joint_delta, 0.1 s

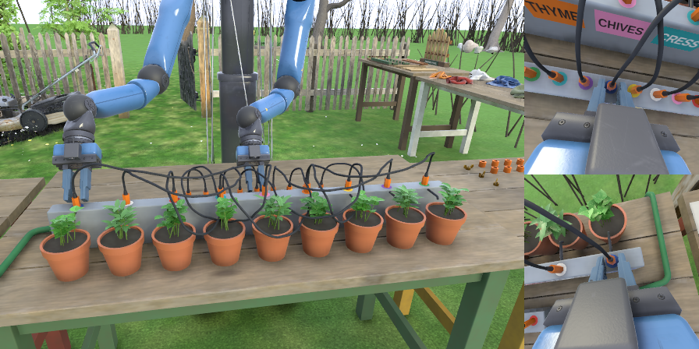R joints 29 31 62 23 -57 -35, 696 -477 127, 66 0 -75, -1 -100 -1, 24. L joints -36 12 78 -28 -56 44, 581 -35 62, 67 -1 -74, -1 -100 0, 24. Torso joints 749. Base. Camera 1506 -200 518, -90 18 -40, 18 98 2

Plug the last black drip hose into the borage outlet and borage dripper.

R504485544496472508500 L493487527500485499500 B500500500
